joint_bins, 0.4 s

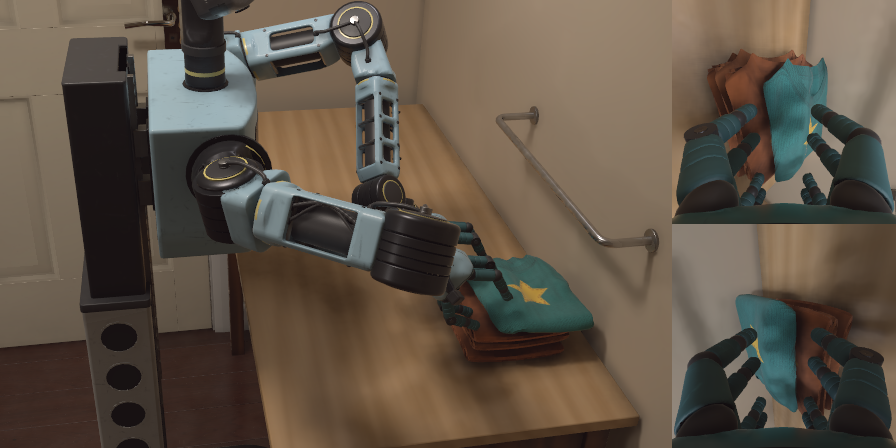R joints 102 49 -128 133 -157 69 107, 485 -164 885, 74 0 -67, -67 0 -74, 55, tips 19 -36 131, 19 36 131, -19 36 132, -19 -36 131. L joints 110 -6 -127 105 -128 69 128, 486 -54 885, 74 -1 -67, 67 0 74, 55, tips 19 36 131, 19 -36 131, -19 -36 131, -19 35 131. Torso joints 664. Base. Camera -4 -1259 1732, 18 84 -52, 98 -19 3

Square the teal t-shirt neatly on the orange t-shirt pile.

127 125 131 119 137 121 122 125 128 128 128 128 128 128 128 128 128 128 128 128 125 130 128 120 132 121 119 127 128 128 128 128 128 128 128 128 128 128 128 128 128 128 128 128
